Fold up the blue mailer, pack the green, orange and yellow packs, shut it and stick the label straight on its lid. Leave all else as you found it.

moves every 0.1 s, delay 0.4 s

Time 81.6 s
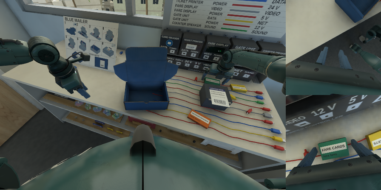C550 R611623386510596527593501463110e602547301 L440594332514598514550505413036e378523276 E500550

hold
hold
hold
hold
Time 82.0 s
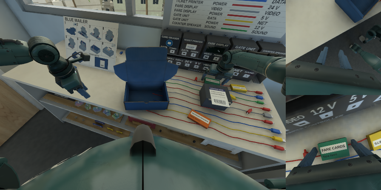C550 R611624386510596527593501463105e602547301 L440594332514598514550505413036e378523276 E500550

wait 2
R500499500500500500490
R500494500
R500488500
R500482500
R500478500e505484498
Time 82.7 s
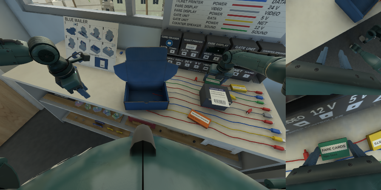C550 R611624386510596527593501463087e602547301 L440594332514598514550505413036e378523276 E500550

R500479501
R500484501
R500492500
hold
